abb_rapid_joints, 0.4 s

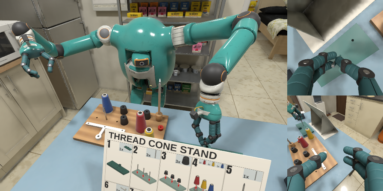R joints 56 70 3 100 102 -76 69, 555 -264 1127, 48 69 -54, 82 -57 0, 34, tips 0 -26 146, 12 25 147, -12 25 147. L joints 125 85 -116 95 -84 57 -97, 577 393 947, 32 5 -95, -61 -75 -25, 0, tips 0 8 145, 12 -5 145, -12 -9 146. Torso joints 435. Base. Camera 962 313 1409, -75 -27 -60, -30 95 -4
T_ROB_R: MoveAbsJ [56.0,69.7,3.3,99.9,102.5,-76.4,68.8], vmax, fine, tool0;
T_ROB_R: g_MoveTo 34.1;
T_ROB_R: Set_thumb [0.0,-26.3,145.9];
T_ROB_R: Set_index [11.5,25.0,146.5];
T_ROB_R: Set_middle [-11.5,24.8,146.6];
T_ROB_L: MoveAbsJ [125.0,84.9,-115.7,95.3,-83.5,56.7,-96.9], vmax, fine, tool0;
T_ROB_L: g_MoveTo 0.0;
T_ROB_L: Set_thumb [0.0,8.5,145.2];
T_ROB_L: Set_index [11.5,-4.8,145.4];
T_ROB_L: Set_middle [-11.5,-9.4,146.4];
Set_torso [434.6];
Set_base [0.0,0.0,0.0];

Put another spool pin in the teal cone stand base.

T_ROB_R: Set_thumb [0.0,-26.3,146.0];
T_ROB_R: Set_index [11.5,24.6,146.9];
T_ROB_R: Set_middle [-11.5,25.1,146.9];
T_ROB_L: MoveAbsJ [120.5,84.1,-115.7,90.0,-82.9,53.5,-99.8], vmax, fine, tool0;
T_ROB_L: g_MoveTo 0.4;
T_ROB_L: Set_thumb [0.0,5.6,143.8];
T_ROB_L: Set_middle [-11.5,-5.2,144.7];
